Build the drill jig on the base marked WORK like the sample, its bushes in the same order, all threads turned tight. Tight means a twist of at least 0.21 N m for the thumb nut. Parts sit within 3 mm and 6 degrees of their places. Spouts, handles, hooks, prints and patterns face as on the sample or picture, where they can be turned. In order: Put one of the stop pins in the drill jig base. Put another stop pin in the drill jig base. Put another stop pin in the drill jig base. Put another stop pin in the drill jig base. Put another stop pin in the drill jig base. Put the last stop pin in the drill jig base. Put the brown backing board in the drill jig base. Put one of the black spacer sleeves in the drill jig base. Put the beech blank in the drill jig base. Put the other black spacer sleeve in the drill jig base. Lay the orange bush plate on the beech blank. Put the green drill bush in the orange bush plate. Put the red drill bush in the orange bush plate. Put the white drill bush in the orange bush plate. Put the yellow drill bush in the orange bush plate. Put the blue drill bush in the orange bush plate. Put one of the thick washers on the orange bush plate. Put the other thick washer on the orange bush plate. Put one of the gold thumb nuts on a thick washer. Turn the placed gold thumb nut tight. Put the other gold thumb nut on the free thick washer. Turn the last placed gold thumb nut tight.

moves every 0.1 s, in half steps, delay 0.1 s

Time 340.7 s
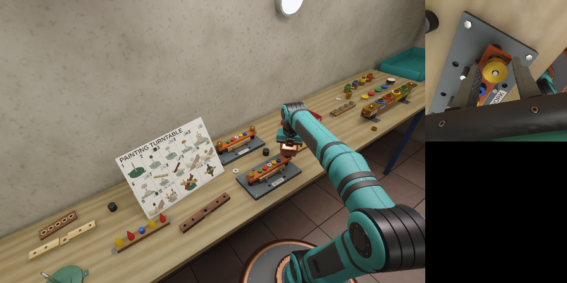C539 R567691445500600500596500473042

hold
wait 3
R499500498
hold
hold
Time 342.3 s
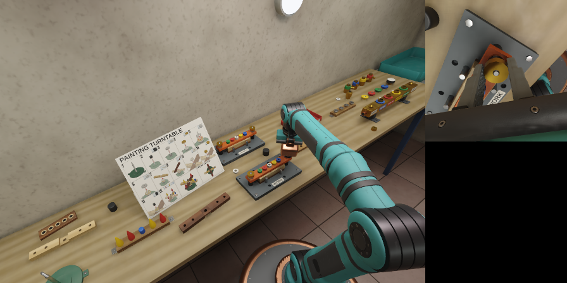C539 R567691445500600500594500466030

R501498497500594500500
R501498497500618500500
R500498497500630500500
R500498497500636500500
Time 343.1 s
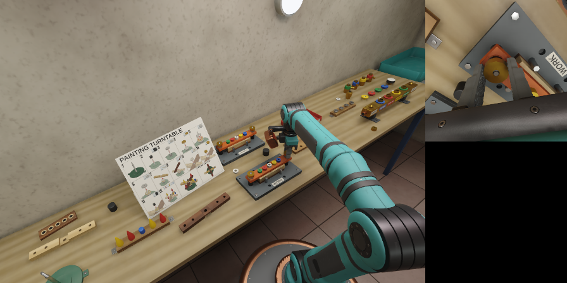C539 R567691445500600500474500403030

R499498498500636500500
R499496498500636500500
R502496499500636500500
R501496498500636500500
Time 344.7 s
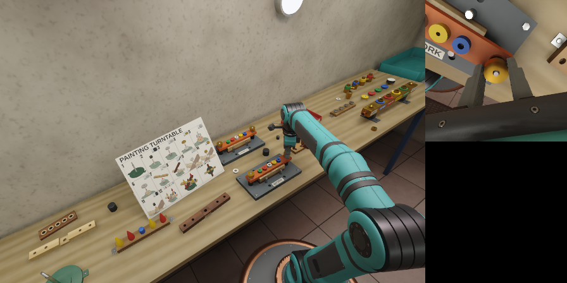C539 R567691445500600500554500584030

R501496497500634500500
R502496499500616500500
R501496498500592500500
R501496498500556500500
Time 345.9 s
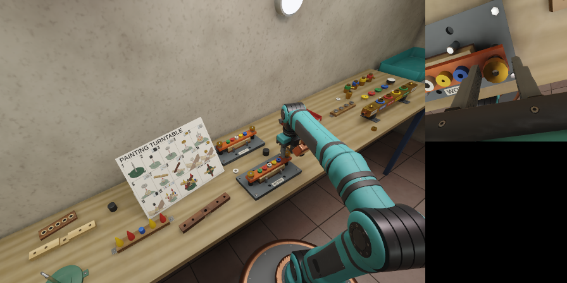C539 R567692445500600500582500557042

R500498497501370498500
R499498499501364499500
R499498498500364500500
R499498498500364500500
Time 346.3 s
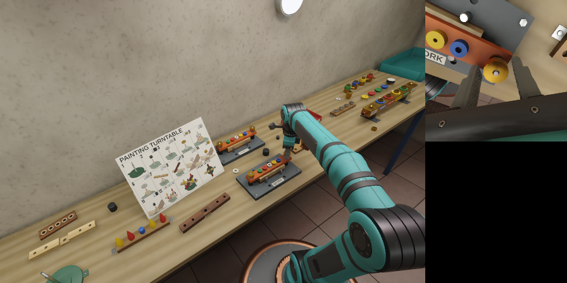C539 R567692445500600500505500600042

R500498498500364500500
R500498498500364500500
R501498498500364500500
R499498497500364500500
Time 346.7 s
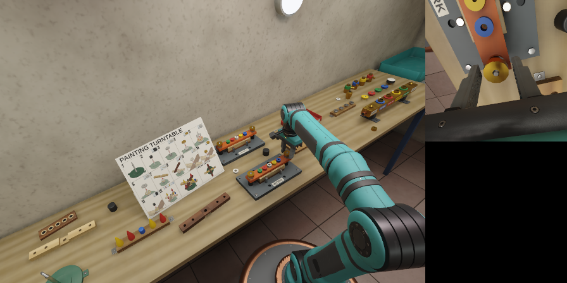C539 R567692445500600500437500578042

R500498497500364500500
R499498498500364500500
R499498498500364500500
R499498498501364502500
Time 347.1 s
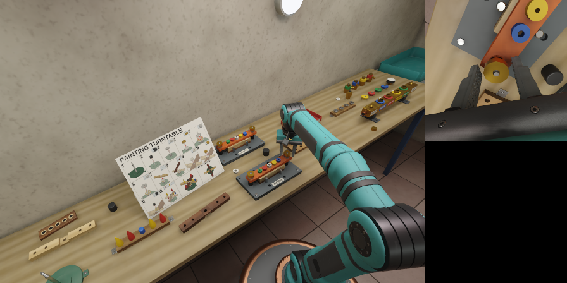C539 R567692445500600499400500505042

R500498498500364502500
R500498498502364500500
R501498498502364501500
R499498497500364500500
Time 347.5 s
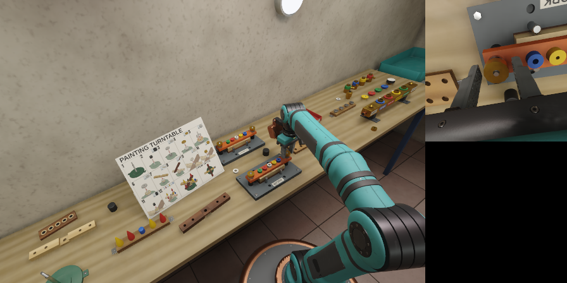C539 R567692445500600500429500430042

R501498499500364500500
R500498500500364500500
R499498498500364500500
R500498498500364500500
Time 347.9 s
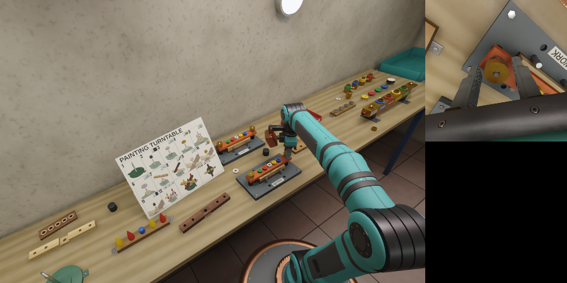C539 R567692445500600500505500400042

R500498498500364500500
R501498498500364500500
R498498499500368500500
R498498499500384500500
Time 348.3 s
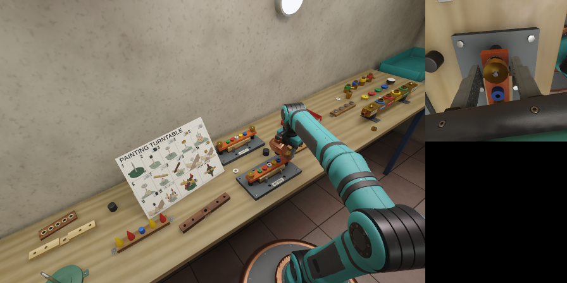C539 R567692445500600500577501436042

R499498498499408498500
R501498497499444498500
hold
R499498498500494500500
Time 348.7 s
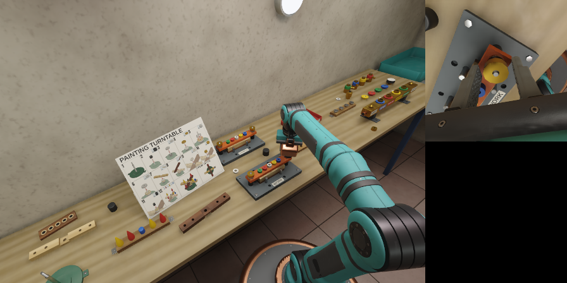C539 R567692445500600500597500474042

hold
hold
R499498498500500500460
R499498498500500500460
R499498498500500500469
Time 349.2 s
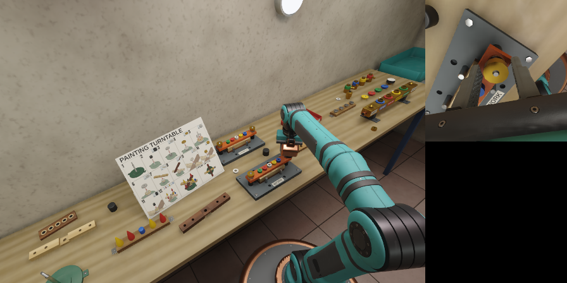C539 R567692445500600500597500474031

hold
R499498498502502499500
R499498498502516499500
R499498498500536500500
R499498498500568500500
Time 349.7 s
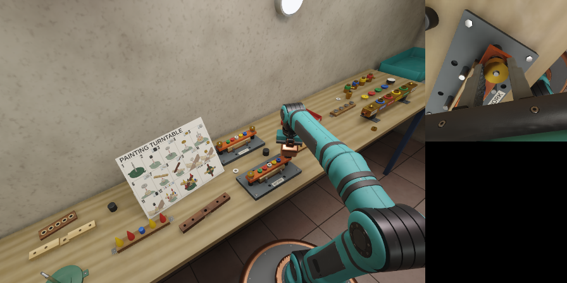C539 R567692445500600500594500466030

R499498498500596500500
R501498497500618500500
R500498497500630500500
R500498497500634500500
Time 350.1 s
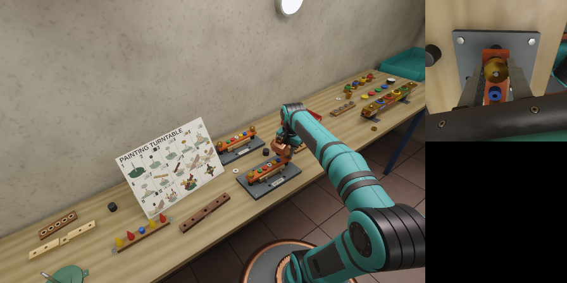C539 R567692445500600500554500416030

R501498498500636500500
R501498498500636500500
R500498498500636500500
R500498498500636500500
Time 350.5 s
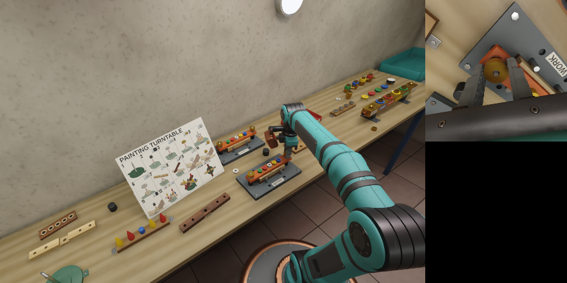C539 R567692445500600500474500403030

R499498498500636500500
R499498498500636500500
R499498498500636500500
R501498498500636500500
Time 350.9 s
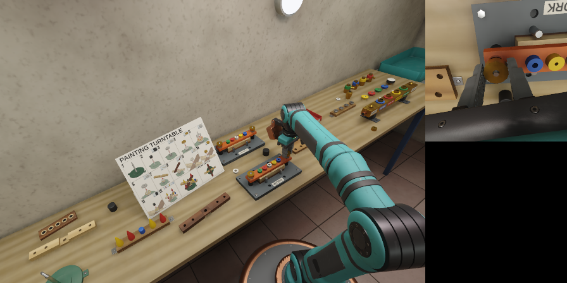C539 R567692445500600500411500454030

R501498498500636500500
R501498498500636500500
R500498498500636500500
R500498498500636500500
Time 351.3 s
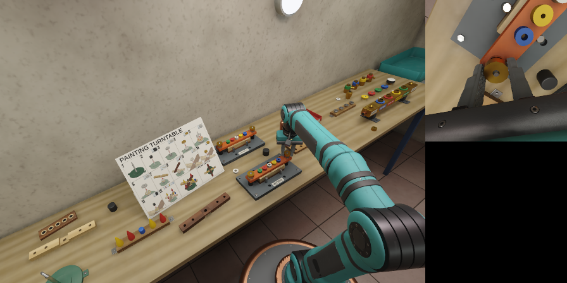C539 R567692445500600500406500535030

R499498498500636500500
R502498499500636500500
R501498499500636500500
R501496498500636500500
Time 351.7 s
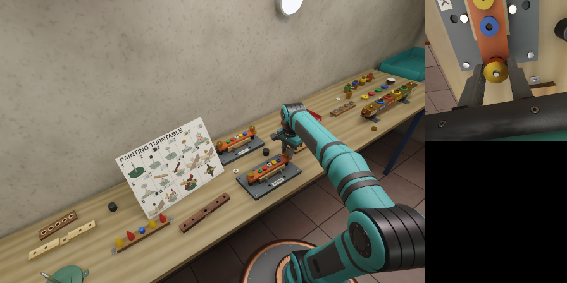C539 R567692445500600500473500596030

R501496498500636500500
R500496498500636500500
R500496498500636500500
R501496498500636500500
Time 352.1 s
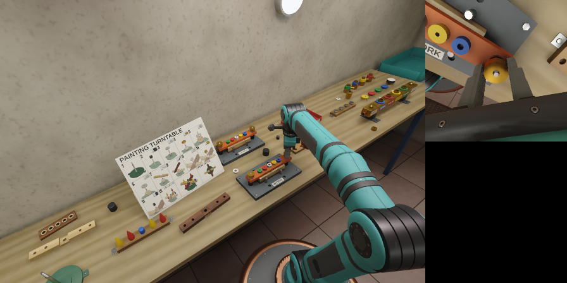C539 R567692445500600500544500590030

R501496497500634500500
R500496497500618500500
R501496498500594500500
R501496498500556500500
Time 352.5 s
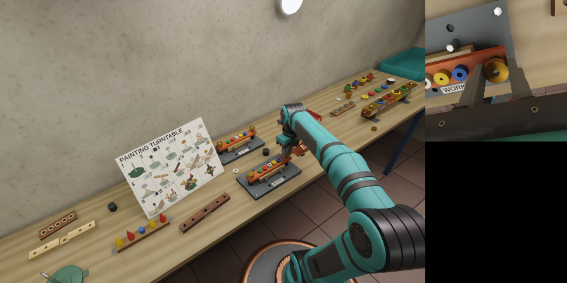C539 R567692445500600500593500537030

hold
R501496498500506500500
hold
hold
R501498498500484500512
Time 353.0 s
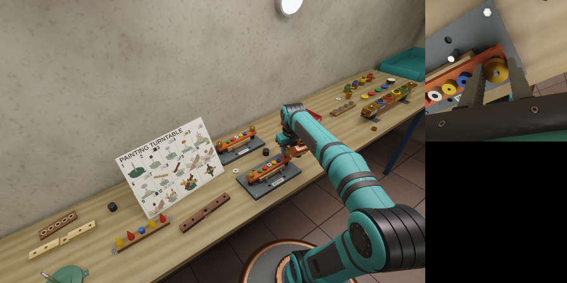C539 R567692445500600500597500526030

R501498498500464500500
R501500498500430500500
R499500497500404500500
R499500497500382500500
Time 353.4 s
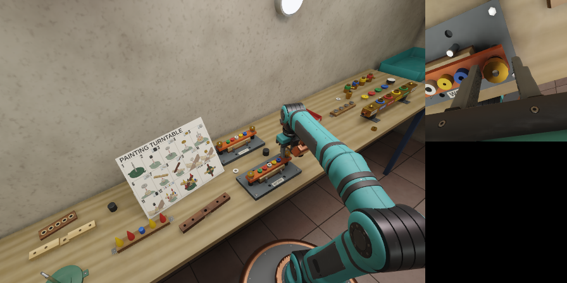C539 R567692445500600500586500550042

R500498497500370500500
R500498497500366500500
R499498498500364500500
R499498498500364500500
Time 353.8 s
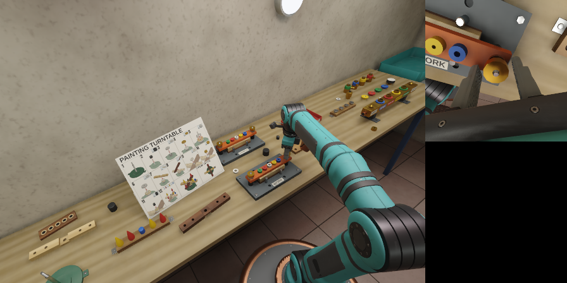C539 R567692445500600500526500597042

R500498498502364500500
R500498498502364498500
R501498498502364499500
R500498500500364500500
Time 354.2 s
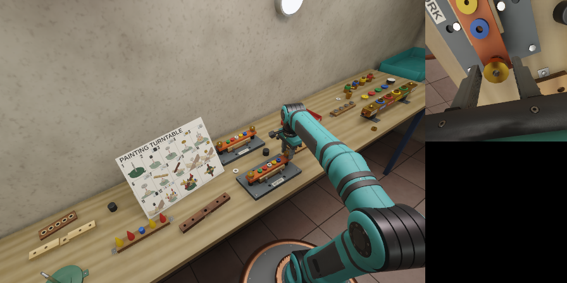C539 R567692445500600500446500584042

R498498499500364500500
R499498498500364500500
R499498498500364500500
R501498498500364500500
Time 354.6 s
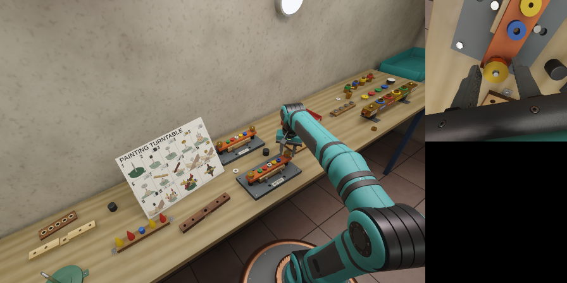C539 R567692445500600500401500516042

R500498498500364500500
R500498498500364500500
R499498497500364500500
R501498498500364500500
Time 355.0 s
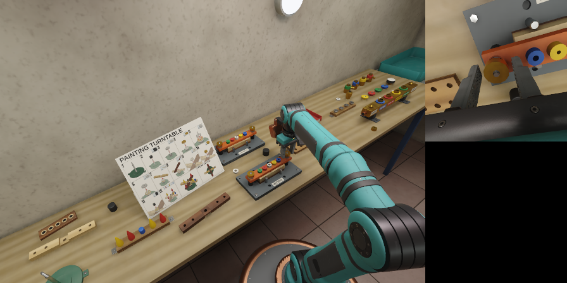C539 R567692445500600500422500437042

R500498497500364500500
R499498498500364500500
R499498498500364500500
R500498498500364500500
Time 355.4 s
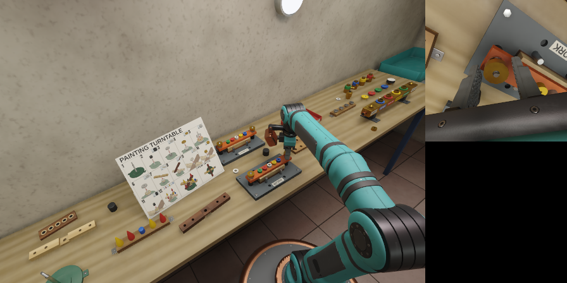C539 R567692445500600500494500400042

R500498498500364500500
R501498498498364499500
R500498500498368499500
R500498500500384500500
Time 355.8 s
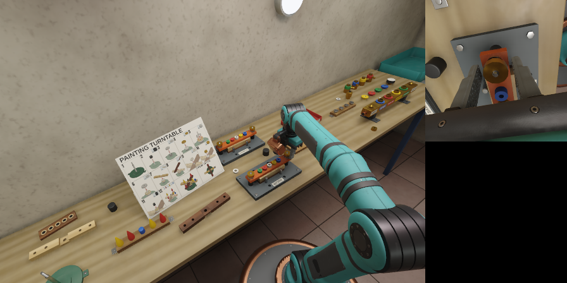C539 R567692445500600500570500429042

R499498498500408500500
R498498497500444500500
R499498498500474500500
hold
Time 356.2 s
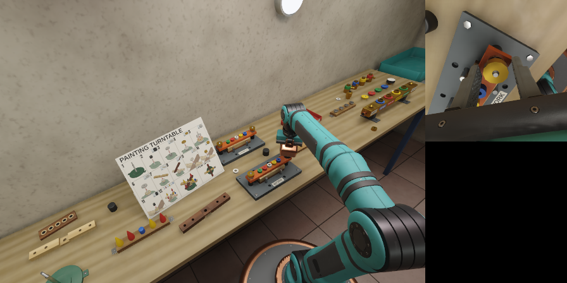C539 R567692445500600500596500473042

hold
hold
R499498498500500500460
R499498498500500500460
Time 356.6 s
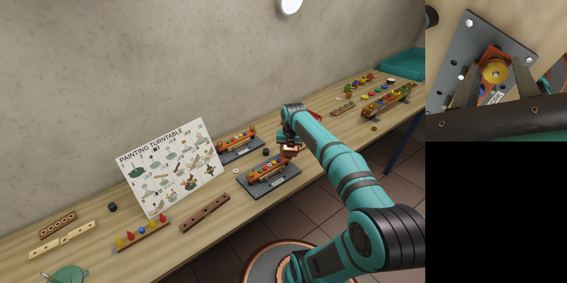C539 R567692445500600500597500474039

R499498498500500500461
hold
R499498498500502500500
R499498498499516498500
R499498498500536500500
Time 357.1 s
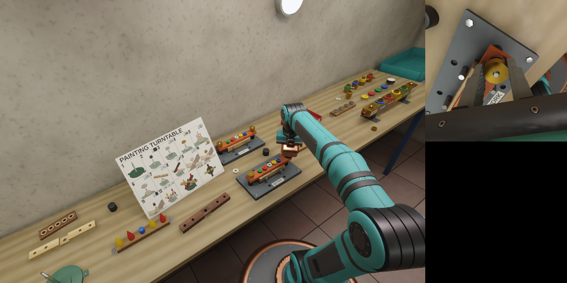C539 R567692445500600500595500469030

R499498498500568500500
R501498497500596500500
R501498497500618500500
R500498497500630500500
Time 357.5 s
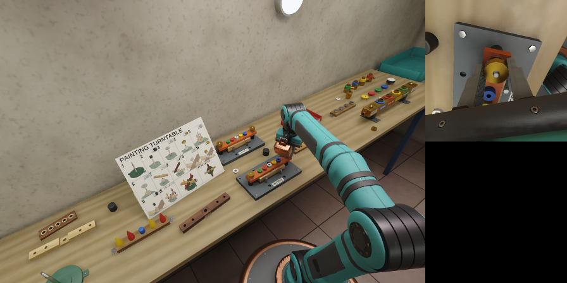C539 R567692445500600500570500428030

R500498497500634500500
R499498497500636500500
R499498497500636500500
R500498498500636500500
